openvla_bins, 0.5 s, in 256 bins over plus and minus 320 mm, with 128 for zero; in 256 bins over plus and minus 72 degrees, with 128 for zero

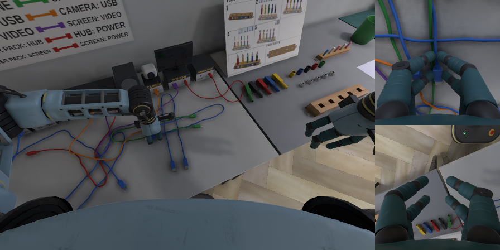R 370 39 413, 0 50 87, -100 0 0, 27, tips 19 -21 131, 19 21 131, -19 21 131, -19 -21 131. L -131 43 610, 1 50 87, 25 84 -48, 0, tips 18 5 132, 19 -10 131, -19 -12 130, -19 13 130. Base. Head 0 60. Camera 568, 0 -50 -87

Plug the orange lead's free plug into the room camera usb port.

128 128 128 128 128 128 62 128 128 128 128 128 128 128 128 128 128 128 128 128 124 121 128 128 128 0 128 128 128 128 128 128 128 128 128 128 128 128 128 128 128 128 128
